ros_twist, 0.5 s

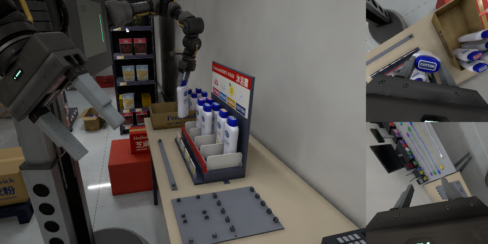R 312 -562 475, 63 -14 -77, -75 16 -64, 70. L 424 410 324, -23 14 -96, 49 87 1, 57. Base. Camera 430 -843 607, -1 93 -38, 100 0 -1

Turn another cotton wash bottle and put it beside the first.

right_twist: {linear: {x: 0.000, y: 0.000, z: 0.000}, angular: {x: 0.00, y: 0.00, z: 0.00}}
right_gripper: {position: 0.070}
left_twist: {linear: {x: 0.045, y: -0.217, z: -0.001}, angular: {x: 0.01, y: 0.00, z: -1.16}}
left_gripper: {position: 0.048}
cmd_vel: {linear: {x: 0.000, y: 0.000}, angular: {z: 0.000}}
